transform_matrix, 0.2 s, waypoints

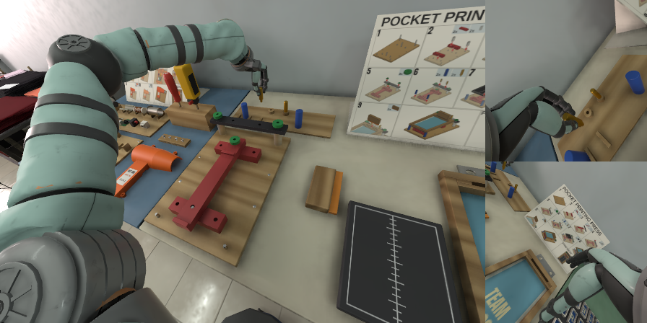R 539 -273 1085, 0 0 -100, 94 34 0, 81, tips 13 -10 103, 18 89 104, 3 90 105. L 681 375 966, 2 0 -100, -100 0 -2, 6, tips 13 -29 104, 20 -48 105, 5 -47 105. Base. Head 36 35. Camera 201 52 1253, 49 49 -72, 57 -81 -16
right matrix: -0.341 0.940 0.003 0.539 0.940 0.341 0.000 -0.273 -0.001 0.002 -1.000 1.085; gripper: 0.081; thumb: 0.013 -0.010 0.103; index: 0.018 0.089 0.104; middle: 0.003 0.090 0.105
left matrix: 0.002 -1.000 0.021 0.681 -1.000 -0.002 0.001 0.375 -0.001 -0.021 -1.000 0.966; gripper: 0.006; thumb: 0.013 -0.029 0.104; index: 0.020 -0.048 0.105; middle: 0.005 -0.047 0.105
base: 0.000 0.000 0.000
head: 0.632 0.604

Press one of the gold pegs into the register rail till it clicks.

right matrix: -0.348 0.938 0.004 0.540 0.938 0.348 0.004 -0.273 0.003 0.005 -1.000 1.085
left matrix: 0.000 -1.000 -0.002 0.567 -1.000 0.000 -0.001 0.398 0.001 0.002 -1.000 0.981; gripper: 0.000; thumb: 0.014 -0.045 0.098; index: 0.018 -0.040 0.102; middle: 0.005 -0.041 0.102
